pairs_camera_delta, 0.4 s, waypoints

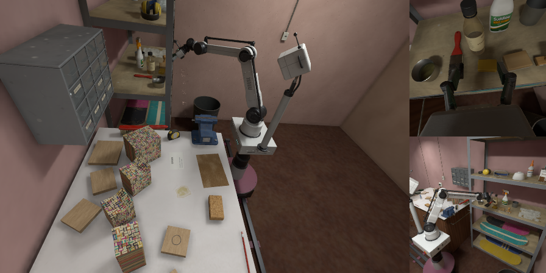R -320 -659 1675, -85 45 28, -10 -67 74, 89. Base. Camera 942, 14 -74 -65

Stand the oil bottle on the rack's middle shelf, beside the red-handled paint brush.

position x=+41 y=-6 z=+0 rotation rx=-0.1 ry=+0.0 rz=-0.2 | base forward=+0 left=+0 turn_left=+0.0
